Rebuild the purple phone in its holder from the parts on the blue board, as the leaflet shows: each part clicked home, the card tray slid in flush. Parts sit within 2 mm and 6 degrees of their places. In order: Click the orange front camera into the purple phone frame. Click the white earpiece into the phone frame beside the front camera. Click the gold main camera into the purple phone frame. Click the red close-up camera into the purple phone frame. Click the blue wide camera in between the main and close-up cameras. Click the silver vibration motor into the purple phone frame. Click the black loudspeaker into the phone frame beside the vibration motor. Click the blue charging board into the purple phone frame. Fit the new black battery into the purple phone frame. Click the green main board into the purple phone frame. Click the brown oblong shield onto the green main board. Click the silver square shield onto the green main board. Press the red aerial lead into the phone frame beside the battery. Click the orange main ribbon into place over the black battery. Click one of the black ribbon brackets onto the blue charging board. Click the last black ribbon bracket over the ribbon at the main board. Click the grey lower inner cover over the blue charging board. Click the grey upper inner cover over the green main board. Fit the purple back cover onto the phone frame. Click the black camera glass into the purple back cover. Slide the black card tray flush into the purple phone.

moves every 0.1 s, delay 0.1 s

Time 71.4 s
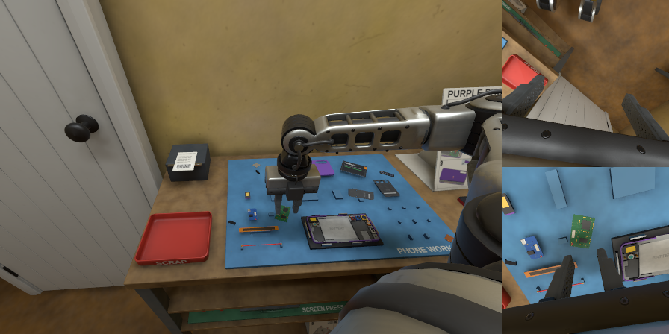C540 R520605337500600500600500506033e587539325 L434545261500600500418500443110e386508211 E465539

R463506505
R472508504
R483508503
R492507501
R497505500
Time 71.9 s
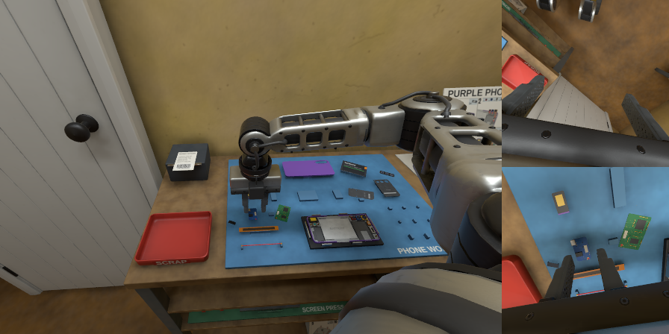C540 R504609339501600500600499506033e574543331 L434545261500600500418500443110e386508211 E465539

hold
hold
hold
R500504500
R500508500500501500500
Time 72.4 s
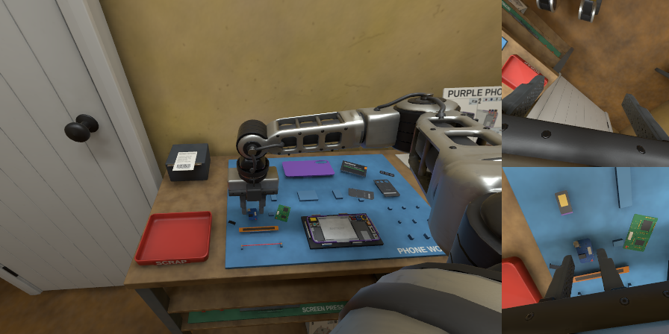C540 R504611339500600500600500506033e574543331 L434545261500600500418500443110e386508211 E465539

R501508500
R500506501
R500504501
R500503500
R500502500
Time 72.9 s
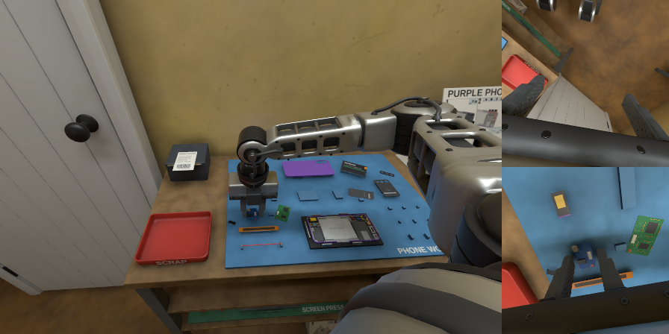C540 R504614339500600500600500505033e574544331 L434545261500600500418500443110e386508211 E465539

hold
hold
R500500500500500500487
hold
hold
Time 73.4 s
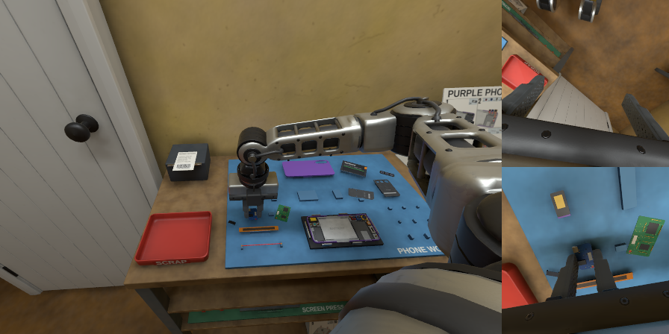C540 R504614339500600500600500505022e574545331 L434545261500600500418500443110e386508211 E465539

hold
R500500500500500500496
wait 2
R500496500
R501491499
R505488498
R511487496
R521487491
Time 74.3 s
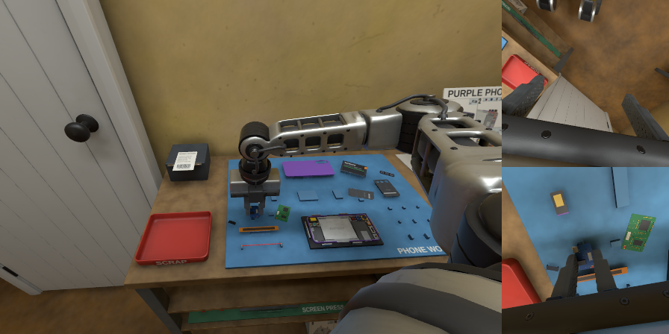C540 R506609338500600501600500505022e577543330 L434545261500600500418500443110e386508211 E465539

R532489486499500500500
R541493483
R545496482
R546499481
R545502481
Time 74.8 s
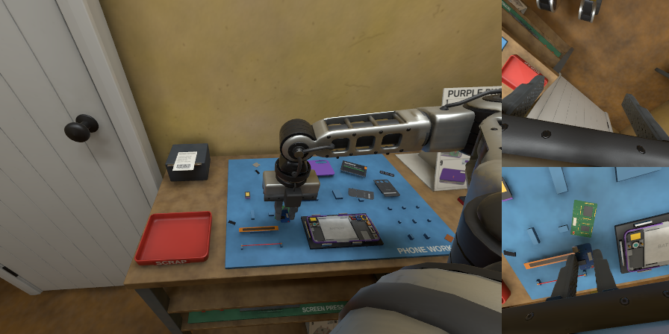C540 R528606329500600500600500505022e598536317 L434545261500600500418500443110e386508211 E465539

R539505484
R530506488
R518507493
R509507496
R504504498
